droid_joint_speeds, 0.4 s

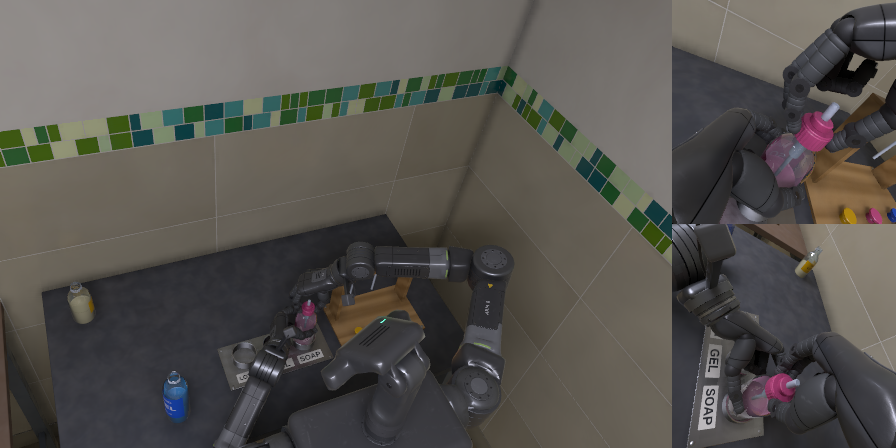R joints 95 44 -101 108 89 -45 3, 447 -80 160, -1 0 -100, 48 88 -1, 25, tips 15 28 124, 23 68 125, 6 68 124, -10 41 57, -22 41 52. L joints 15 12 -41 108 12 -41 82, 450 -83 91, 16 -89 -43, -98 -18 1, 46, tips 15 -15 124, 23 -75 125, 7 -78 125, -10 -43 56, -22 -42 51. Torso joints 353. Base. Camera -320 355 1382, 60 -36 -71, -39 -91 13

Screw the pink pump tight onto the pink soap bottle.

[0.07, -0.16, -0.08, 0.36, -1.15, -0.64, 2.27, 0.89, 0.000, 0.000, 0.000, 0.000, 0.000, 0.000, 0.000, 0.000, 0.000, 0.000, 0.000, 0.000, 0.000, 0.000, 0.000, 0.00, 0.00, 0.00, 0.00, 0.00, 0.00, 0.00, 0.67, 0.004, 0.000, 0.000, 0.002, -0.001, 0.000, 0.000, 0.000, 0.000, 0.000, 0.000, 0.000, 0.000, 0.000, 0.000, -0.001, 0.000, 0.000, 0.000]
